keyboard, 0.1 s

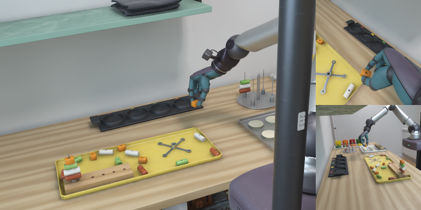R 80 552 1222, -27 94 -21, -63 0 78, 6, tips 15 31 124, 16 60 125, 6 44 69, -10 41 61, -22 40 55. Base. Camera 1498, -4 41 91, 100 9 0

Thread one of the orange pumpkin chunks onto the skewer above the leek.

> d15 r4 w18 e3 x6
